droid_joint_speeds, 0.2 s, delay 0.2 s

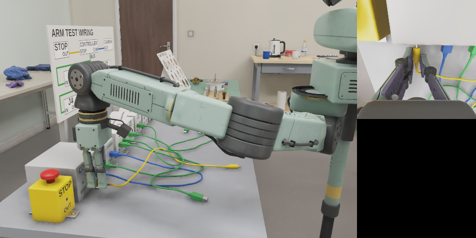R joints -63 104 83 85 -104 -99 -26, 752 175 53, -1 0 -100, 1 -100 0, 12. Torso joints 577. Base. Camera 461 804 398, 15 -95 -28, -99 -15 0

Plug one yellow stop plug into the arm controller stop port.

[0.00, 0.00, 0.00, -0.01, 0.00, 0.00, 0.01, 1.00, 0.000, 0.000, 0.000, 0.00]
